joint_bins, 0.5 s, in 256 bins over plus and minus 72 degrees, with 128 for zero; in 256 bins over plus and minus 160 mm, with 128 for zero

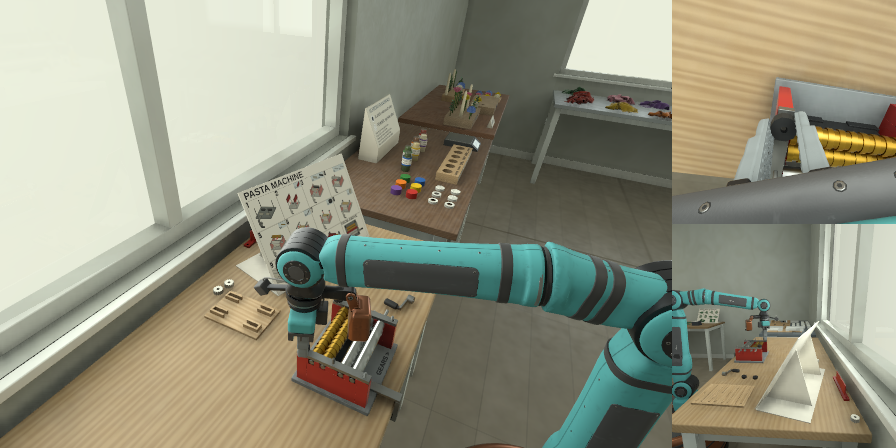R joints -10 -3 102 0 81 168, 615 100 112, 0 -1 -100, 38 -92 1, 23. Base. Camera 358 576 740, 34 -78 -53, -90 -43 6

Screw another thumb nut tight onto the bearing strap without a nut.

128 128 128 128 128 75 78 128 128 128
